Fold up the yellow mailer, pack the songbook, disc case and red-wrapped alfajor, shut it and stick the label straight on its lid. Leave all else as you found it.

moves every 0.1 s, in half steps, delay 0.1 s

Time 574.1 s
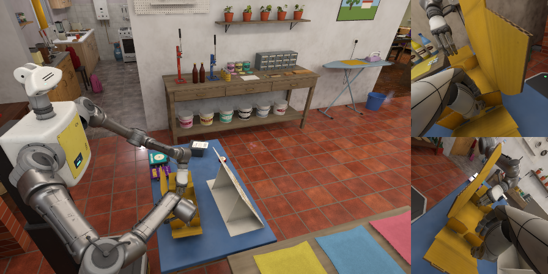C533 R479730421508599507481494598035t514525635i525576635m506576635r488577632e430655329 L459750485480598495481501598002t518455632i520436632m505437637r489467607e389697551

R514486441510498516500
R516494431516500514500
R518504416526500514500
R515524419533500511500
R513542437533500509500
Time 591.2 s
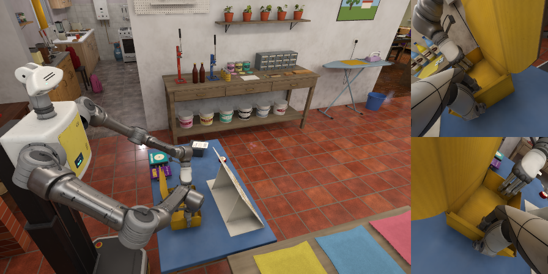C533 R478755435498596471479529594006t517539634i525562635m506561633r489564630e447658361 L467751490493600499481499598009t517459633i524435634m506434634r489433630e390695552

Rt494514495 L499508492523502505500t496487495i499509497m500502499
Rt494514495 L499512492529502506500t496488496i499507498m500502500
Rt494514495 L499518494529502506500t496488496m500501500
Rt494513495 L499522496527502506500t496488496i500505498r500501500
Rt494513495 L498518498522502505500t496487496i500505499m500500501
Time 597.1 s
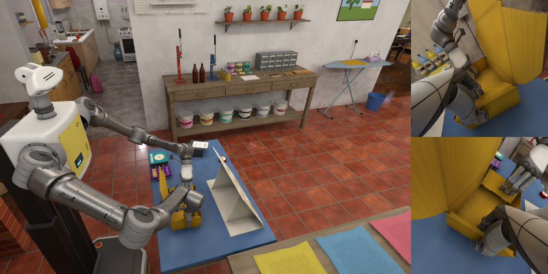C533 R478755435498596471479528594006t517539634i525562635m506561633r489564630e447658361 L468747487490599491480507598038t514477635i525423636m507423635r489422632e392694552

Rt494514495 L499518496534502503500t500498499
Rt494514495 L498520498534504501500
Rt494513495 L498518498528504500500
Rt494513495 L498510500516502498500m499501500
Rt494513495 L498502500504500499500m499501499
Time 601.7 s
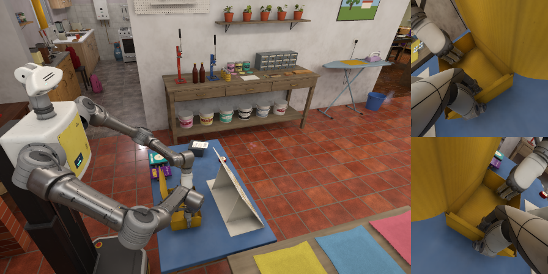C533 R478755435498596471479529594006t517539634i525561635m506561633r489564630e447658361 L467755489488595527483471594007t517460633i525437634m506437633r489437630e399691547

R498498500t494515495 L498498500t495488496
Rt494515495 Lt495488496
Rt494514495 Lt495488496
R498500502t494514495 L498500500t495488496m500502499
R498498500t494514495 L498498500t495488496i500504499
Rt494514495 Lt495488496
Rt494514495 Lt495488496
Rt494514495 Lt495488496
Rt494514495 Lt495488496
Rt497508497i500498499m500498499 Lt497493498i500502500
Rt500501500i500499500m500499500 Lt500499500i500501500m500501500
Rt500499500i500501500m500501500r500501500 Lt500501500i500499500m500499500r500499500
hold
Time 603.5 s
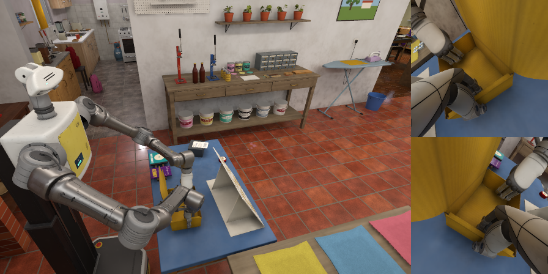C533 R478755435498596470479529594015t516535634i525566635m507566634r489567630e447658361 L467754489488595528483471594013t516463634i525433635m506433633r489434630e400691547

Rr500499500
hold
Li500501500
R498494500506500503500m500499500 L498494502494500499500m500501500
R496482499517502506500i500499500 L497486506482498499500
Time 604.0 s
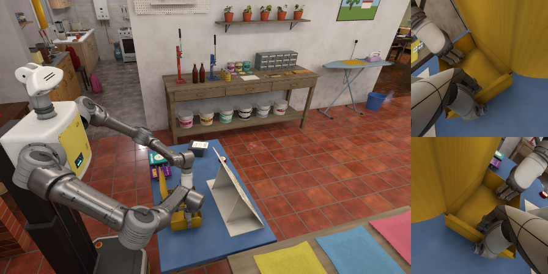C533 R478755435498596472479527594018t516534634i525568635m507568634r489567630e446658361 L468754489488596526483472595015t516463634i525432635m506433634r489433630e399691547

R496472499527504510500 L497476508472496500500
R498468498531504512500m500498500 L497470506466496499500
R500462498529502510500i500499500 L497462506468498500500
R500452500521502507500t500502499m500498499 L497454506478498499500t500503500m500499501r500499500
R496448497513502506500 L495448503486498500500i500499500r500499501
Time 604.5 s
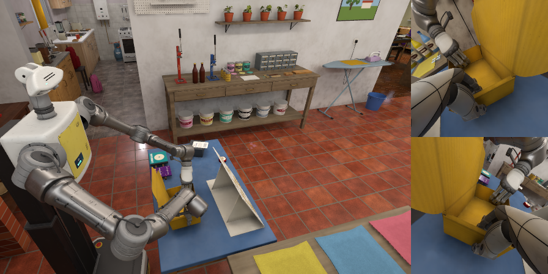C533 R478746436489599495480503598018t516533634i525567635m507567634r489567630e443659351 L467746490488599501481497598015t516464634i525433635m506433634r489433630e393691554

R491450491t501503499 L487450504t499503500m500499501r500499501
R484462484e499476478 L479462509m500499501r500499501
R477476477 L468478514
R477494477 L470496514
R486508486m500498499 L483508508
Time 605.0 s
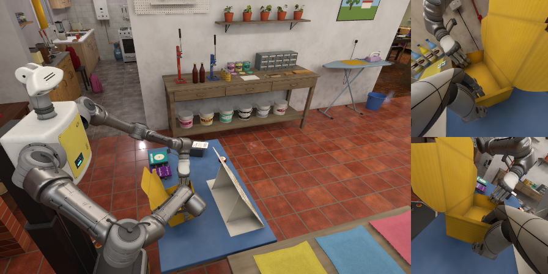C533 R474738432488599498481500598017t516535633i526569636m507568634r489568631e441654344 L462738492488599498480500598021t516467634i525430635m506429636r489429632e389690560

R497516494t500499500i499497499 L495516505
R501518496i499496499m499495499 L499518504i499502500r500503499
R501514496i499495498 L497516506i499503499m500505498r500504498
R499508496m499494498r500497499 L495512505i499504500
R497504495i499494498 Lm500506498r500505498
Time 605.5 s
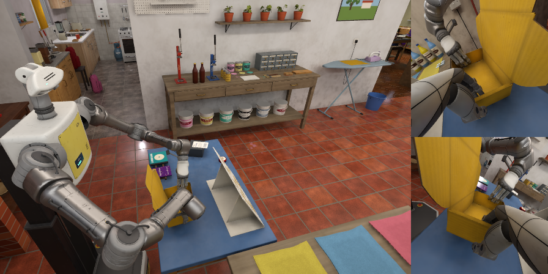C533 R474741432487599498480499598018t516535633i525569635m506569635r489569631e440656345 L462741492488599497480500598022t516467634i525429636m506429636r489429632e388691559

Rm500493497r500496499
Ri499494498 Li499505499m500506498
R501502494i500493498r500496498 Li499505498m500507497r499505499
Rm500493497 Li500506498
R499502494 L499504506m500508497r500506499
R499506494i499493499m500493497r500496499 L499506506
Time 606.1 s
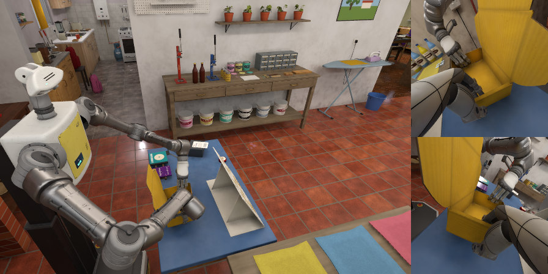C533 R474742432487599498480499598017t516535633i526568635m506567634r489568630e440656345 L461741492488599497481500598021t516467634i525430636m507430635r488430631e388692559

R499508494m500493497 L499508506i499506498
Rm500492497 Lr500505498
R501502492i499493498 L497504508m500508498
hold
hold
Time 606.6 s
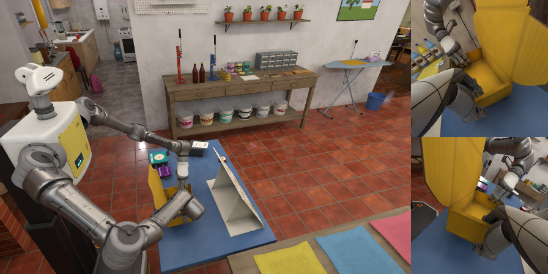C533 R474742432487599498480499598016t516535633i525567635m507567634r489567630e440657345 L461742491488599497481501598020t516467634i525431635m507431636r488431631e388692558

Ri498493498r501496498
Lm499508497
L498498500500500500500
Ri499492498
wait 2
Rr499498500 Lt500502501i500504500m500506498r501502499
Ri499494498 Lt499505500i500499500m500501498r501498500
Lt499508500i500495500m500496498r501494500
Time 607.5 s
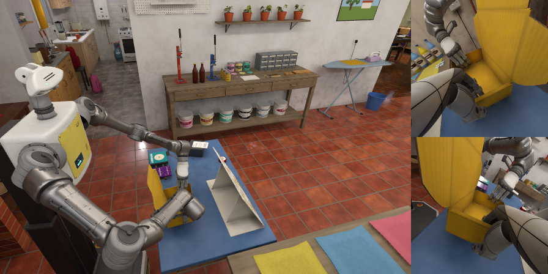C533 R474742432487599498480499598015t516535633i525565635m507565633r489566630e440657345 L461742491488599496481501598022t515469634i525431636m506431635r489431631e389692558

Ri500495498 Li499493499m500495498r500493500
Ri500496498 Li499495499m500497498r500493500
Rm499497499r500501500 Li499497499m500499499
Ri500499499r500502501 Li500499500r499497500
Rm500499500r500502501 Lm500502500r499500500
Ri500501500m501500500
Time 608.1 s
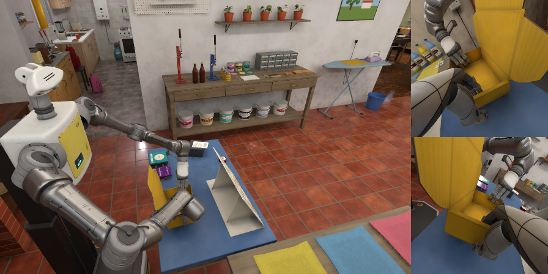C533 R474743431488599498480500598012t516535633i525563634m506562632r489566630e440657345 L461742491488599497481501598038t514475634i524421635m507422634r489421631e388692558

Rm500501500r500501500 L497486504m500503500r500502500
Ri500501501m500501500 L499466508502500500500i500502500m500503500
L501452518501500496500
Ri500499500 L504448531495500489500i500502501m500504500
Rm500498499 L508452546490498482500
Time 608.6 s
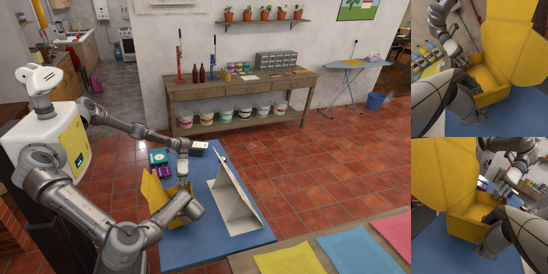C533 R474743431488599498481500598017t516535633i526568636m507568634r489567631e440657345 L462735493490599497481501598039t514476634i525421635m507420636r488419632e388689562

L510458560489498480500i500504500r500505499
Ri499491498m500493498r500496499 L509468554492498485500i500507499m499510497r500509499
Ri498486497m500488497 L505482537497498492500i500511498m499515496r500514498
Ri498481496m499484496r500490497 Li499515498m499519495r500518498
Ri498478495m499482495r500488496 Li499517497m499521494r500522496
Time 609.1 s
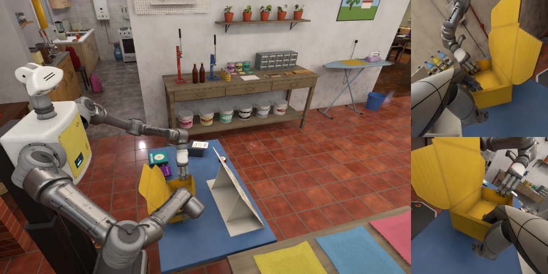C533 R474741434488599500480498598028t516534633i526579637m507577636r489575632e440657345 L464728500501599489482511598048t514476634i526413637m507411638r489409633e383687567

Ri498476494m499480494r500487496 Li499519497m499523493r500524495
Ri497474493m499478493r501486496 Li499521496m499525492r500526494
Ri497473492m499477492r501485495 Li498521496m499526492r500526494
Ri496471491m499476491r500484495 Li498522496m499527491r500527493
Ri496470490m499476491r500484495 Li498523495m499527490r500528492
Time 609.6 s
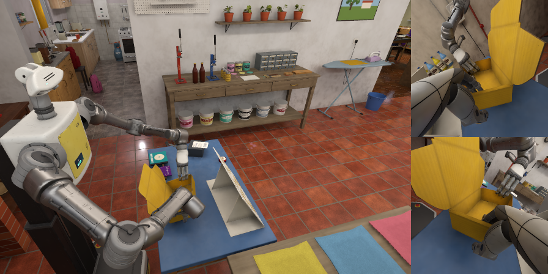C533 R474741435488599500480497598025t516534633i527576637m507574636r489572631e441657346 L464729500501599489483511598044t514476634i526416636m507415637r489413633e384687567

Ri496470489m499475490r500484495 Li498523495m499528490r500529491
Ri496469488m499475489r500484494 Li498523495m499528489r500530491
R502516472i495469488m499475489 L501496522502494498500i498524494m499528488r500530490
R501518476i495469487m500475489r500485494 L504502517502494500500m499529488r500531489
R505522478494502503500i496469487m501476489 L505510511503494505500i497523494r500530489
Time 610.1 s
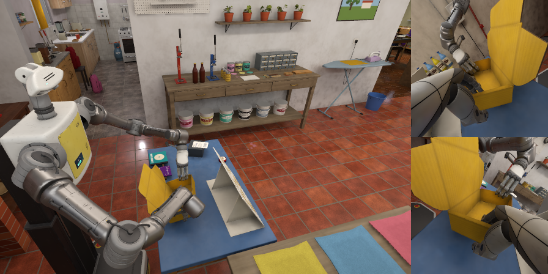C533 R474741436488599501480497598019t516534633i525570636m504569634r489567630e441657347 L464729499500599490483510598039t514475634i526421636m507420636r488418632e384688566

R507526479493502505500 L507516507505494507500i497521494m498526488
R507530477493500507500i492474488 L509522507505496509500r501526490
R509532477493500505500m496483492r499495498 L509524509505496509500
R510532475493500505500i499479490m496485493r499497499 L507524511505496511500i499514496m500519490r501521491
R510532471493502505500m496487494r500500501 L506524513505496511500i499511497m501517492r500519492
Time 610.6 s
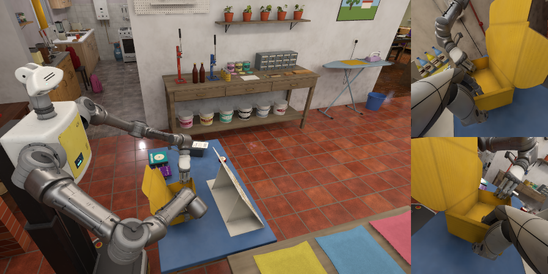C533 R475745437484599499480497598010t516535633i527561633m510560631r489559627e442660351 L465735495493599492483507598030t514475634i524430634m505429633r489428630e389689562

R510532471i497481492m497489495r500501501 L508524513505496509500i499510497m501515492r500517493
R508530471495500503500i503482492m499489495r500502501 L506524513507496509500i500508498m501514494r500515494
R508526473495500503500i502483493m499490495r500502501 L504522515507496509500i500507498m500513494r500514495
R508524475495502503500i498483493m499490495r500502501 L504520515505496507500i500506499m500511495r499513496
R506520475i495484493m500491495r500503501 L502516516503496505500i499504499m499510496r499512496
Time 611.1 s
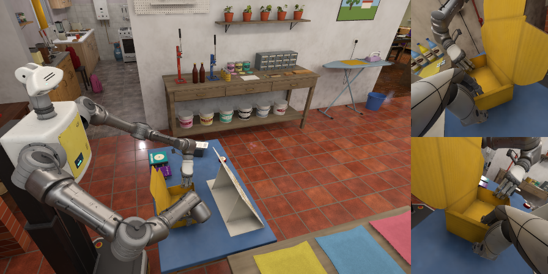C533 R477751435480598498480498598011t516535633i527562634m505562632r488563629e442664356 L467742494482598495482502598030t514475634i525429634m507429633r489429629e395689556

R503516476496500501500i496484493m500491495r500503501 L500512516504498503500i499504499m499510497r500511497
R503510478i497484493m501491495r500503500 L500508516504498503500i499503499m499509497r500510497
Ri497484493m500491495 Lm500509497r500510497
Ri497485494m500492495 Li500503499m500509497r500509497
Li500503500m500509498
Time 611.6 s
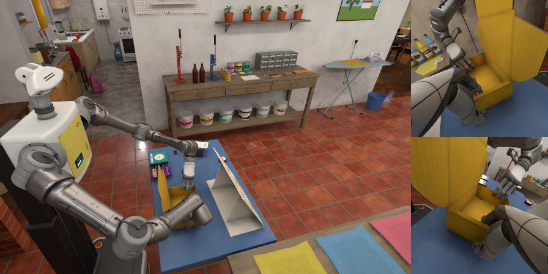C533 R478753434478598497481499598014t516534633i526564634m505564634r488567630e442665357 L468744494479598495482501598033t514475634i524426635m507426634r488426631e396689555

Ri497485494 Li500503500m499508498r501508497
R500508484i497485495m500492496 L496504514i500503500m499508498
R500512484i497486495 L496510512r500508497
R500512486i498486495m501492496 L498514512i500504500m500509498
R500512488m501492496 L496518514r500508497
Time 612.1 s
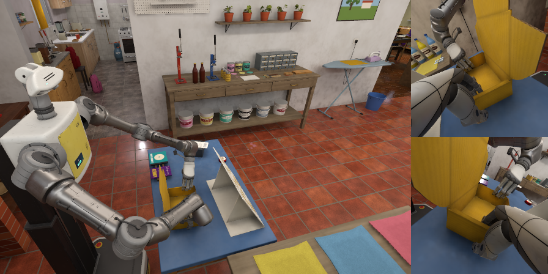C533 R478754434479598497481499598015t516534633i524565635m505565633r488567630e442666357 L468745494479598495481501598036t514475634i525424635m506424635r489424631e396689555

R500514488i499486495 L496520514i499504499m500508498
R500514486m500493496 L496520514r500507498
R500512486i499487495m500494497 L496516514i499503499r500507499
Ri499488496m500494498 Lm499508498
Lm499508498r500507499
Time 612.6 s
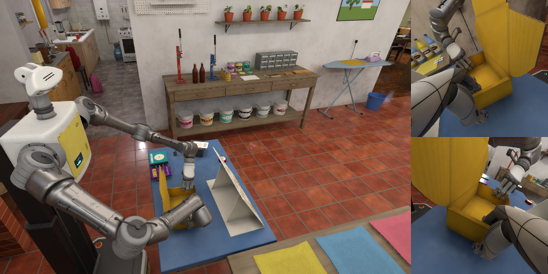C533 R478756434479598497481499598014t516534633i525564634m507564632r488567630e441667358 L468747494480598495482502598036t514476634i525423635m506423635r489423630e396689554

Ri498489496m500495499 Lm499508498r500507499
Rt500498501i499494498m499501502r500502501 L496510512r500507500
R497508490494500497500t500501501i499500500m499505503r500498501 Lm500508498r500506500
R497506494491498495500t500502501i500501501 L499510510
R496500499489498494500t501504500i499500500m500502500r500501500e511484508 L497508508m500507498
R495500503489498494500t501505500m500501500 L497504506m500507499
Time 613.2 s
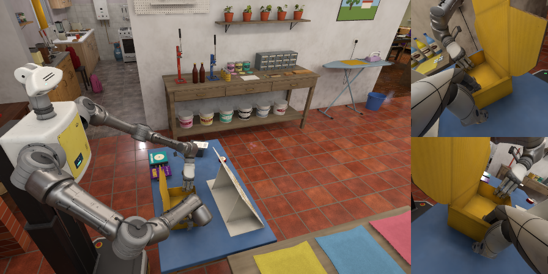C533 R478756433481598493480503598018t516535634i525569636m506570635r488569632e442666357 L468747494480598495481501598036t514476634i524423635m506424635r489424631e396690554

R495500505489500494500i500498499 L497502504m500506499r500504499
R495498507489500492500t501503501m500501501 L498500502m500505499
R495498505489498492500t500503501i500499500 L498498500m500503499r500502500
R495496505489498494500t501504500 L498498498i501498500m500501500r499500500
R495496507489498494500t501506500 L497494495i501497500r500499500
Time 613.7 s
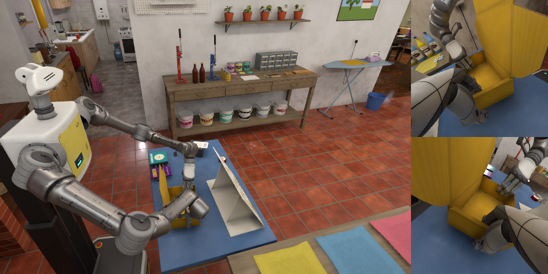C533 R478756435487598483480514597013t517541635i525570636m506571635r488570631e445661359 L468747494479598496481500598033t514476634i524426635m506427634r489427631e396690554

R495496507489498494500t500503499i500497499m500499500 L495490495500502500500m500499500r500497500
R495496505493500495500t501507497i499494498m500498499 L495490491m500498500r500496501
Rt501513494i499491497m500496498r500499500 L498490486500502498500m500496501
Rt501514494r500498500 L492480483501502496500
Rt501512495i499492498 L484466488501500492500r500499500
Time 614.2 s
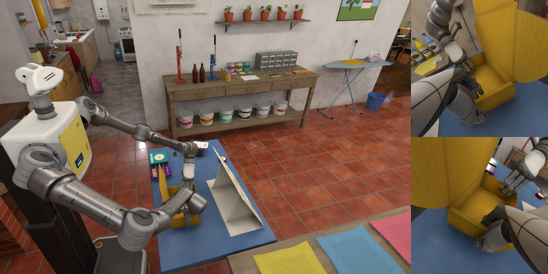C533 R478755436490597477480520596006t518546633i525568635m506569634r488569631e446660361 L467745492481598496482500598036t514476634i525423635m507424635r488423632e396689554

Rt500511496 L476460497501500492500m500499500
Rt500511496r500498499 L472464500501500492500
Rt500511496 L475476509501500492500
Rt500511496 L478490515501500494500
Rt500511496m500498500r500499500 L483502518
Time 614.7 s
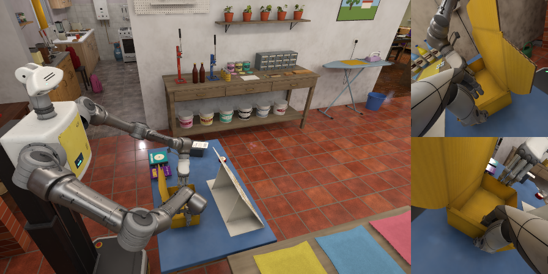C533 R477755436490597478480520596006t518546633i525567635m506569634r488568631e446660361 L462738493488599498482500598036t514476634i525423635m507423635r488422632e389689561

Rt500511496 L490508511
Rt500512496 L495514503
Rt500512496 L498516500
Rt500512495 L498512500
Rt500512495i499492498m500497499 L498506500
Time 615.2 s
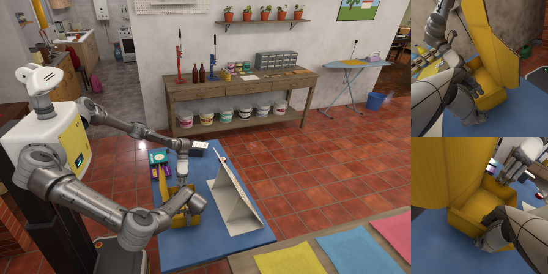C533 R478755436490597478480520596006t518546634i525567635m506568635r488568631e446660361 L461741494488599498482500598036t514476634i525423635m507423635r488422632e388690561

Rt500512495r500498499 L498502500
Rt500512495
Rt500512495 L498500498
Rt500512495r500499500
Rt500512495
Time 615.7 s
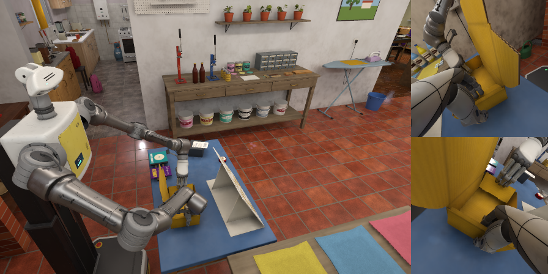C533 R477755436490597478480520596006t518546633i524567635m507568635r488568631e446660361 L461741494488599498482500598037t514476634i525423635m507423635r488422632e388690561

Rt500512495
R498498498t499512496
R497498495t499512496
Rt499512496r500498499
Rt499512495
Rt499511495
Rt499511495r500499500
Rt499511495 L498496498506500499500
